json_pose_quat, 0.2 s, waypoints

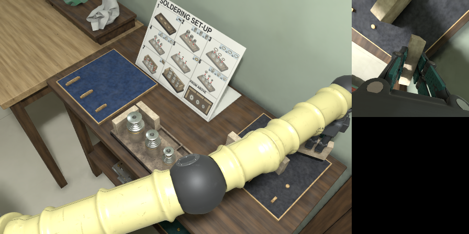R 911 -702 117, 0 1 -100, 97 23 0, 24. Camera 199 -687 977, 49 36 -79, 60 -80 0
{"arm": {"position": [0.911, -0.702, 0.117], "rotation": [0.002, -0.619, -0.785, -0.002], "gripper": 0.024}}

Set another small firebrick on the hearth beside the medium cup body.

{"arm": {"position": [0.907, -0.697, 0.146], "rotation": [0.002, -0.620, -0.785, -0.002], "gripper": 0.013}}
